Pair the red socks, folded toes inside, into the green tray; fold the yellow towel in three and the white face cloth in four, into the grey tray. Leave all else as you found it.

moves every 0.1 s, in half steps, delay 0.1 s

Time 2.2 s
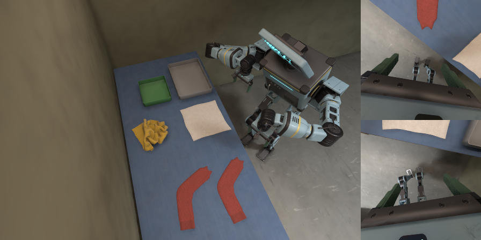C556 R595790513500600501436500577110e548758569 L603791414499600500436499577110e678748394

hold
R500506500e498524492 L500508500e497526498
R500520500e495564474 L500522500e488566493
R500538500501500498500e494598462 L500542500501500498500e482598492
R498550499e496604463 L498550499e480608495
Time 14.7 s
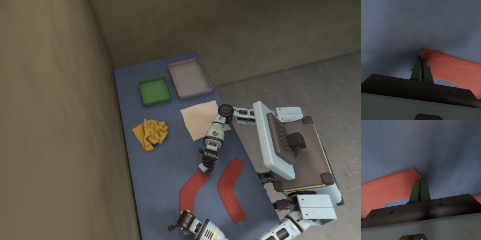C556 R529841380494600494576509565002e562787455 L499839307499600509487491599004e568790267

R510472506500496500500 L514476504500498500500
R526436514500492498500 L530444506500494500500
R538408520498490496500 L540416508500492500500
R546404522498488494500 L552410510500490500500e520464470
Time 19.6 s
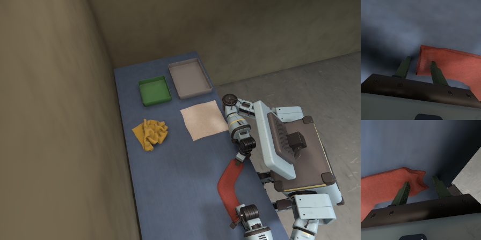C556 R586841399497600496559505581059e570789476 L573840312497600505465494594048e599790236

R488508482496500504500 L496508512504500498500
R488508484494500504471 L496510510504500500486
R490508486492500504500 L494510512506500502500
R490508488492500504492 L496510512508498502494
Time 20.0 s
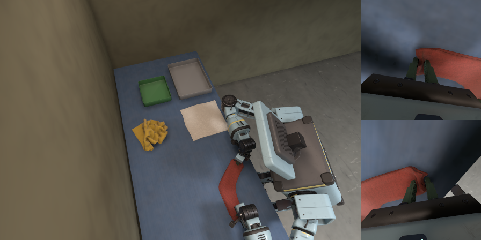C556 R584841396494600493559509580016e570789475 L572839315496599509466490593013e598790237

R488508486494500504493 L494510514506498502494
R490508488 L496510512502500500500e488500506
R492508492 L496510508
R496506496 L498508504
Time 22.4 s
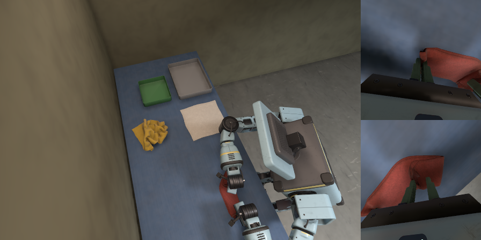C556 R565833358507597525525474593027e561772420 L571839318495599513465486593005e598790237

hold
R498500500
hold
hold
hold
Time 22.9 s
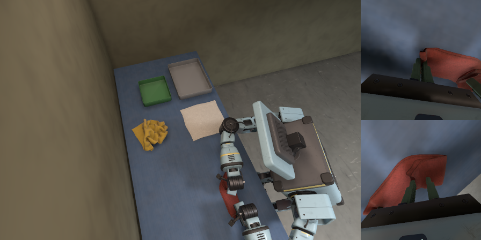C556 R565833357507597525525474593027e561772420 L571839318495599513465486593005e598790237

R496496490500500500511
R494490480500500500517
R494480476
R496466482
R500446506496498500500
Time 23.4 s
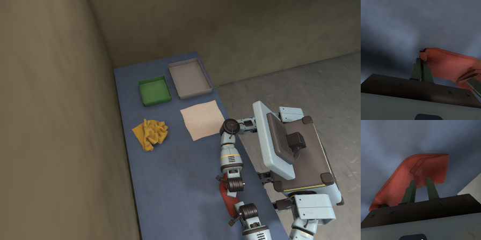C556 R564829353507597525525474593027e562770416 L571839318495599513465486593005e598790237

R504434532492498502500e502436550
R508448566490500502500e498440586
R512470590490500502500e497466608
R513486602492500502500
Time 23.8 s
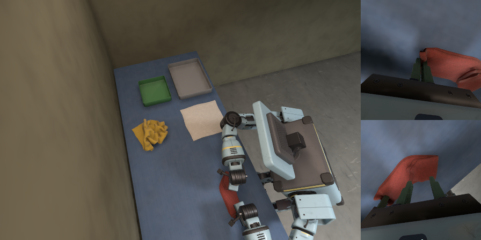C556 R565819360505598520525479595044e562761426 L571839318495599514465486593005e598790237

R511490602492500502500 L500504502
R513490602492500502500 L498480514494506500500
R513490604492502502500 L496452528490512500500
R513490604492502502500e535500620 L494434542488516498500
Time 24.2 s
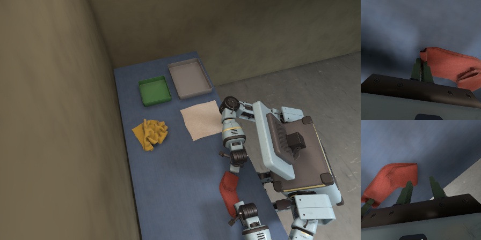C556 R569815384503599513525487596044e565760457 L571836320495599511468488594005e592789240

R515490604492500500500e545502616 L494432550488518498500
R515490604492500500500 L494438556488518498500
R515490604492500502500 L492444562488518498500
R515492604494500502500 L492454570486518498500e425454592
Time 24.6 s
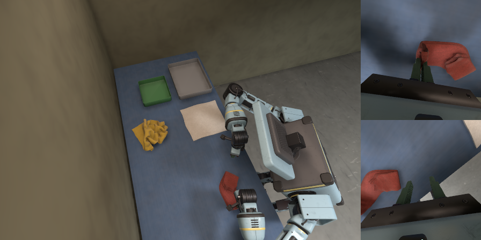C556 R572813406502600506526494596044e577762483 L570823330497600503480497598004e575782256

R515490600494500502500 L492464576486518498500e435440594
R513492588494500502500 L492474580488520498500e447438598
R510494570496500500500 L492484580488520500500
R506496538498500500500 L490500580488520500500
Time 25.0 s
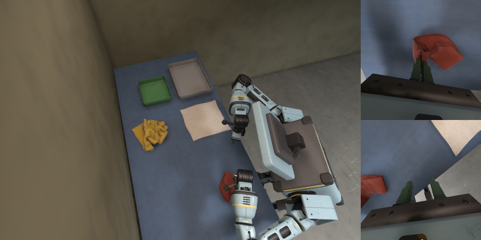C556 R575811424500600501526499597044e591766498 L569816345498600494492506600004e565773272

R502500512e512504508 L490514578486520498500e471468604
Re502496500 L490528576486520498500e481456600
L492538570486520500500e487472592
L496542556488518500500
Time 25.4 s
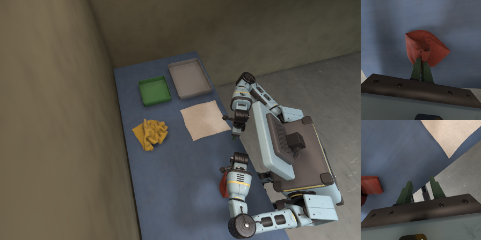C556 R576811429500600500525500597044e596767503 L567818362497599484507517598004e559765294

L496544540490516500500
L496542528494514500500
L498538522494510500512
L500522518496506500500
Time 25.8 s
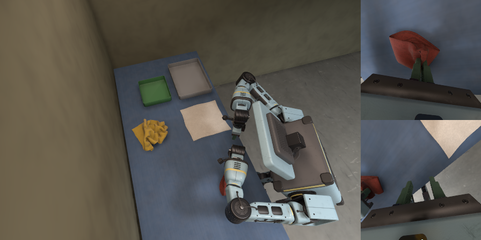C556 R576811429500600500525500597044e596766503 L567827372495597476518524595004e557768308

L502506518498502500514
L504498518
L504496520502500500510
L504494522
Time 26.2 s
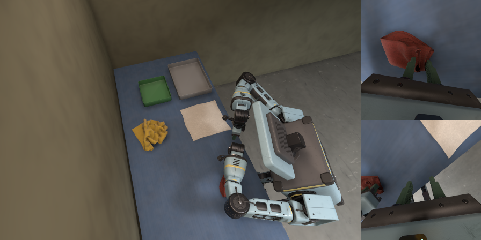C556 R576811429500600500526500597044e596766503 L567830376495596474521526594028e557769314

L504490524500500500507
L504478524
R500496500500502500500 L504468520
R500480500500516500500 L502460510502500500500e506472506
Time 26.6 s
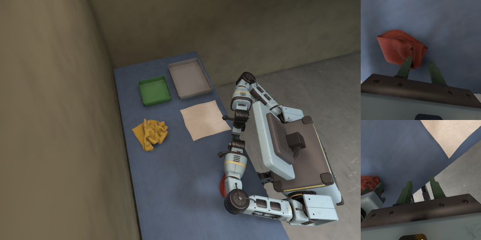C556 R576811429500600500526500597044e596766503 L568826381495597475521526594045e558767319

R498464496500530500540 L498456498504500500500e508458492
R496468482500536500540 L492462482504500500500e506464474
R492480470500538500540 L488472470504500498500
R488492464498538500540 L486482462504500498500
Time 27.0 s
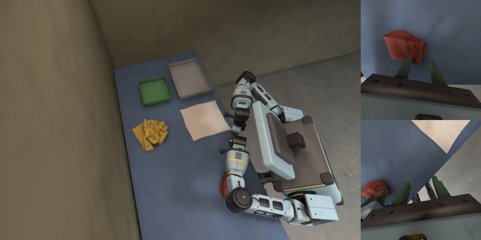C556 R576805427500600500543500590063e595763501 L568819380494597476521524595045e559761317

R488500462498538500532 L486486460504500498500
R488504460500538500500 L484490456504500500500
R488504456500538500500 L482492452504500500500
R486506452500538500500e468480460 L480492448504500498500
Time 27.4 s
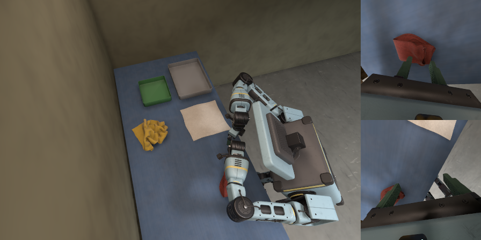C556 R573805418500600500569500572110e586759492 L564815371495598480521520596045e559761303

R486506452500538500500e470480460 L480492448504500498500
R486506452498538500500e472482456 L482492450504500500500
R488506452498536500500 L482492450504500500500
R486506452498536500500 L480492448504500498500
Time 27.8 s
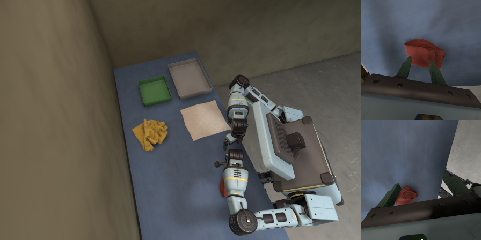C556 R569806408500600500587500550110e580755483 L559813360496599483521517596045e561762290

R486506452500538500500 L480492448
R486506452500538500500 L480492450502500500500
R486506452500538500500 L482492450504500500500
R488506454498538500500 L482492448504500498500e524498446
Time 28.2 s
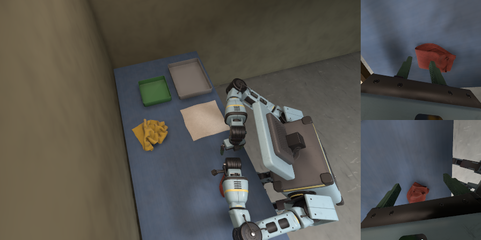C556 R566807398500600500597500523110e574753473 L555812349497599486522514597045e564763278

R488506452498538500500 L482492448504500498500e524502450
R486506452500536500500 L480490450504500500500e524508450
R486508452500536500500 L480492450504500500500e524506456
R486506452498538500500 L480492450504500500500
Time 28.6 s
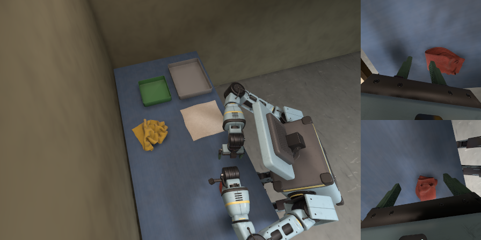C556 R564809389501600500600499499110e571751466 L551810339498599489522511597045e568764270

R486506454498538500500 L482492450504500498500
R486506454500538500500e492486452 L482490448504500498500
R488506452500538500500 L480492448504498500500
R488506452500538502500 L480492448504498500500
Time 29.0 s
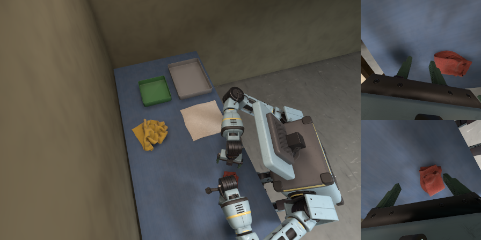C556 R560810379501600500596499471110e568749456 L547808328499600492522508597045e573765261

R486508452500536500500 L482492450504500498500
R486506452500536500500 L482492450
R486506454500538500500 L480492448504500500500
R486506454498538500500 L480492450504500500500
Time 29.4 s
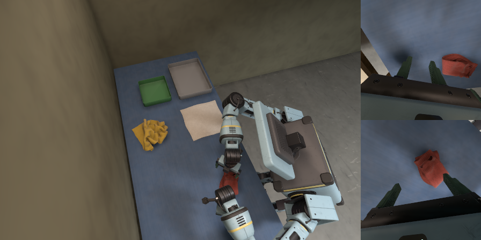C556 R557812368500600501582500442110e566748442 L542806316499600495522505598045e580767252

R488506452498538500500 L480492450504500500500
R488506452500538500500 L482492450504500500500
R486506454500536500500 L482492450504500500500e524496480
R488506460500532502500 L484494456e520496484
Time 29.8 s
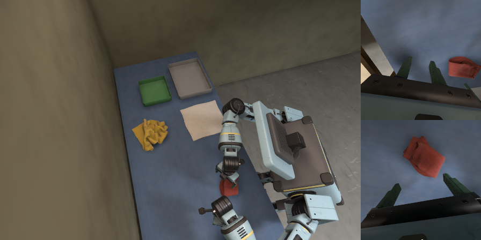C556 R554813358501600500562500422110e566748432 L537804305500600499522501598045e585768247

R490506470500526502500 L486494466502500500500
R496502482500514500500 L492496480
hold
R500500500
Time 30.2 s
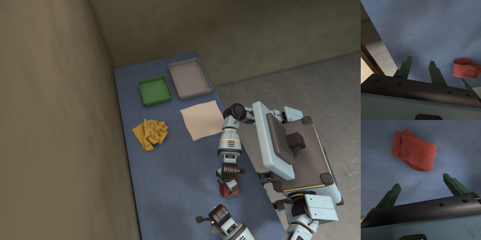C556 R552814352500600501549500413110e566748427 L535803299500600500522500598045e587768245

hold
hold
hold
B500499501
B500497504
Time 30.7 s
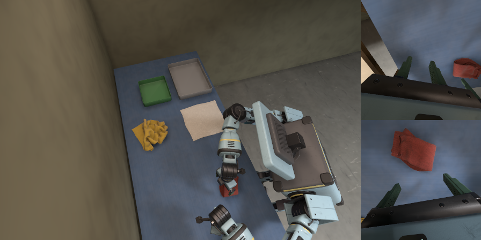C556 R552814352500600500549500413110e566748427 L535803299500600500522500598045e587768245

B500494508
B500490512
B500486516
B501483521
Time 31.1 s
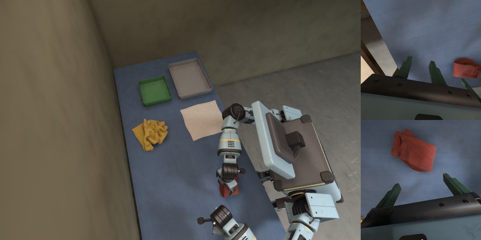C556 R553814352500600500552500415110e564748428 L537803299500600500518500598045e591768247

B501480525
B501477528
B501475531
B501472535
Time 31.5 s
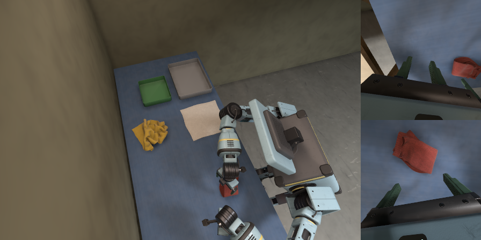C556 R554814353500600500558500419110e561748429 L542803299500600500511500599045e598768250

B501470538
B501468540
B502466542
B502464545
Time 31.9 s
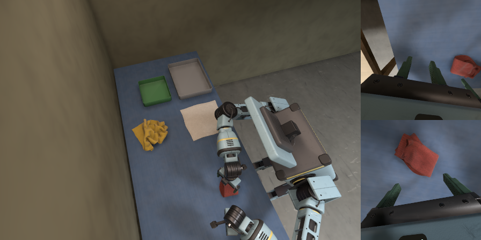C556 R556814354500600500567500426110e555748430 L551803299500600500500500600045e612768256

B502462546
B502461547
B502461548
B502461550
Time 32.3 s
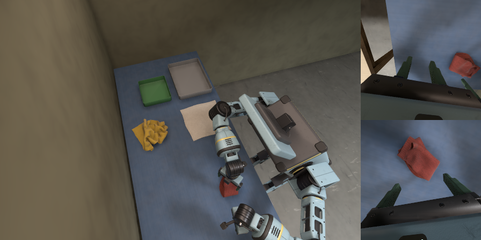C556 R559814356500600500578500437110e545748431 L563803301500600500484500599045e631768270

B503461550
B503461549
B502461548
B502462547
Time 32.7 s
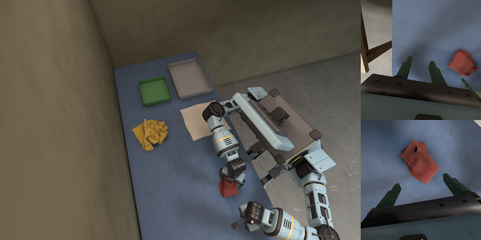C556 R561814358500600500586500450110e536748430 L573803304500600500470500595045e645768283

B502462546
B502464545
B502466543
B501468540
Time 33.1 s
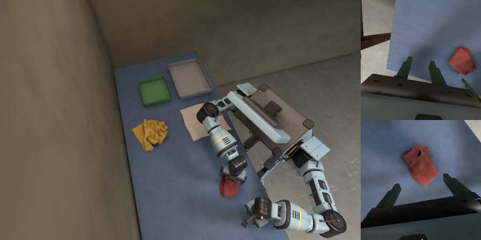C556 R563814360500600500592500460110e530748429 L581803308500600500459500591045e654768294

B501470537
B501472534
B501475531
B501478528
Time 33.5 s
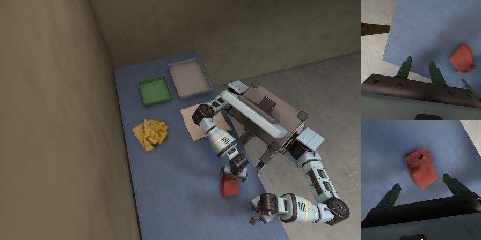C556 R564814362500600500596500472110e523748426 L588803312500600500448500585045e663768309

B501481525
B501483521
B500487516
B500490512
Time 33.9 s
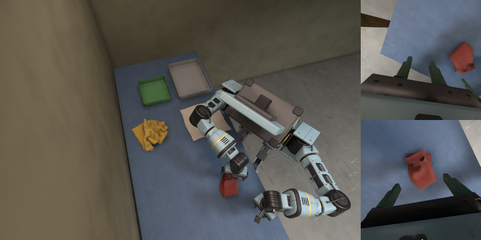C556 R565814363500600500598500478110e519748424 L592803315500600500443500582045e667768317

B500494508
hold
hold
hold
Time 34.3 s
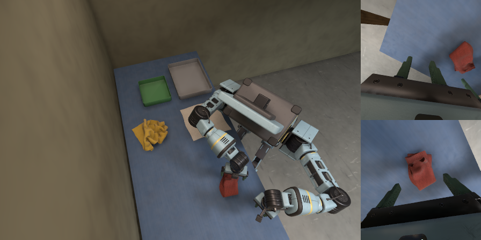C556 R565814363500600500598500479110e519748424 L593803316500600500441500581045e668768319

hold
hold
R497532494
R496564490500502500500
R495582488
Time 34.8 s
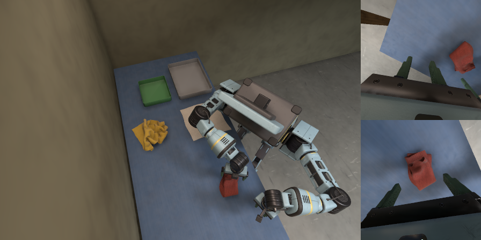C556 R565818363500600500598500479110e518752422 L593803316500600500441500581045e668768319

R496582490499502499500
R496574493
R497562497
R499548499
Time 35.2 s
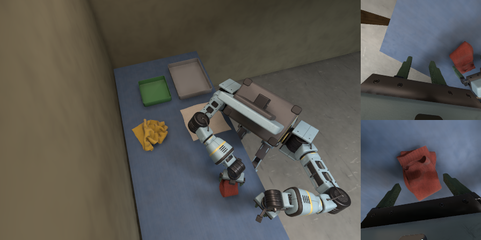C556 R564833361501600500598500478110e518759420 L593803316500600500441500581045e668768319

R500534500
R500516500
hold
hold
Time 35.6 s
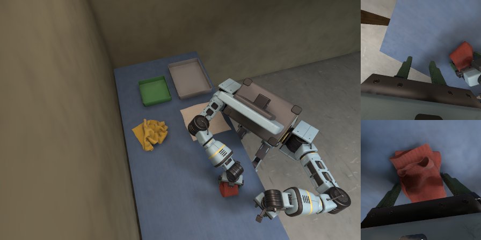C556 R564841361501600500598499478110e518763419 L593803316500600500441500581045e668768319

R500500500500500500460
R500500500500500500460
R500500500500500500460
R500500500500500500490
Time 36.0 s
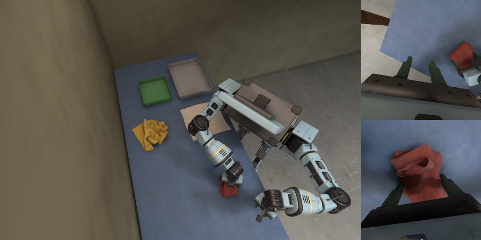C556 R564841361501600500598499478078e518763419 L593803316500600500441500581045e668768319

R500500500500500500490
R500500500500500500490
R500500500500500500490
R500500500500500500490
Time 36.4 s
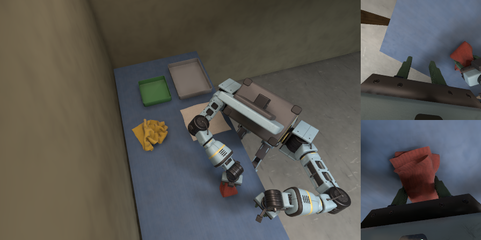C556 R564841361501600500598499478058e518763419 L593803316500600500441500581045e668768319

R500500500500500500490
R500500500500500500490
R500500500500500500490
R500500500500500500490
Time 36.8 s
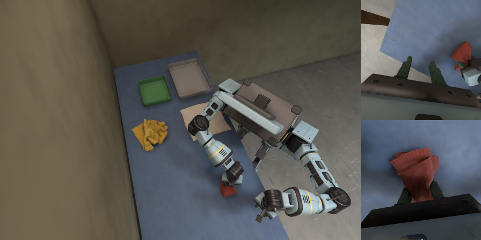C556 R564841361501600500598499478039e518763419 L593803316500600500441500581045e668768319

R500500500500500500490
R500500500500500500490
R500500500500500500490
R500502500500500500490
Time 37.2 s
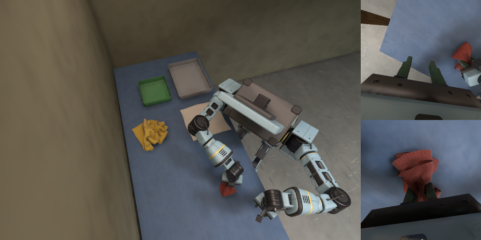C556 R564841361501600500598499478019e518763419 L593803316500600500441500581045e668768319

R500502500500500500494
hold
hold
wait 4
R494464508
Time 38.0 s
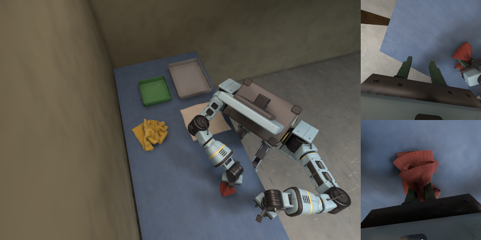C556 R564841361501600500598499478016e518763419 L593803316500600500441500581045e668768319

R489428518
R483406526e483440534
R478406536501500501500
R465418551501498501500
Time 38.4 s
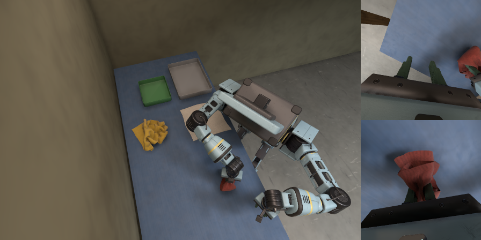C556 R561826365500600499598499478016e514752426 L593803316500600500441500581045e668768319

R452440570500494500500
R440464583500492500500
R437478589501492501500
R439486590503494500500e441490590
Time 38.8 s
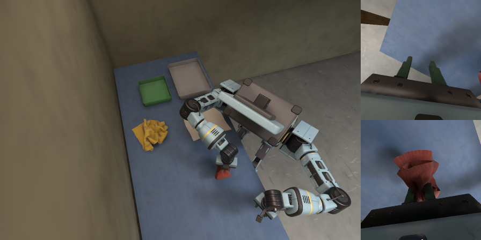C556 R551814381500600499598500482016e501746443 L593803316500600500441500581045e668768319

R439486590503494500500e447492596
R436486590501492501500e448504601
R436488590500492500500e446530602
R436490590500492500500e452538605
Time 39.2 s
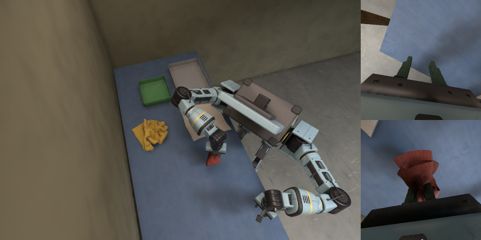C556 R538811400500600499599500487016e490748464 L593803316500600500441500581045e668768319

R436492593503492500500e464530610
R437492592503492500500e471536612
R437492592501492501500e477552612
R434496591501492501500e490546617
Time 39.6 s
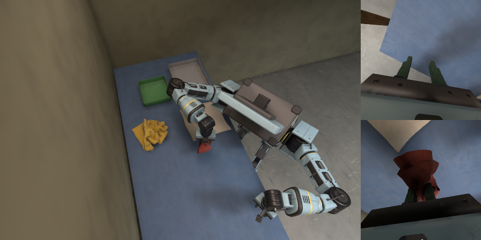C556 R526809420500600499600499493016e484757489 L593803316500600500441500581045e668768319

R436498593501494501500
R437496592503494500500
R436498593503492500500
R436500593501492501500
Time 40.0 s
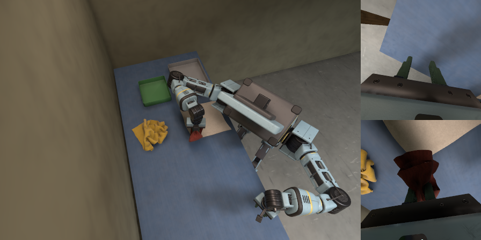C556 R514808437500600499600500497016e485764508 L593803316500600500441500581045e668768319

R437502594501492501500
R437502592500492500500
R436504593501494499500
R436504593503494500500
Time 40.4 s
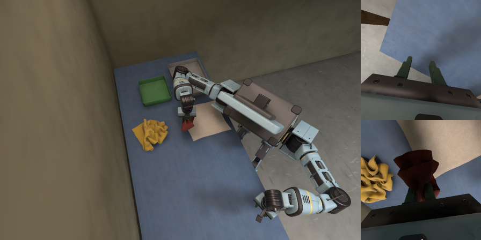C556 R501808457500600499600500503016e494775531 L593803316500600500441500581045e668768319

R437504592501492501500
R437504592501492501500
R437504592501492501500e554516554 Le501500501
R436504593503492500500e554500548 Le500502500
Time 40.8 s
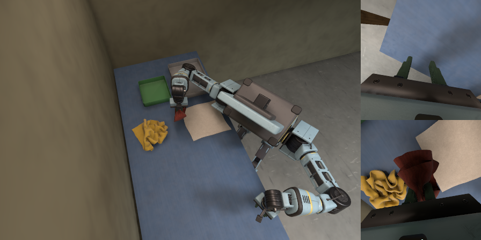C556 R488809477500600499600500508016e506784546 L593803316500600500441500581045e668768319

R436502593503492500500e553486544 Le500504500
R437502592501494501500e548480535
R437504592501494501500e542472529
R436504590500492500500e537460523
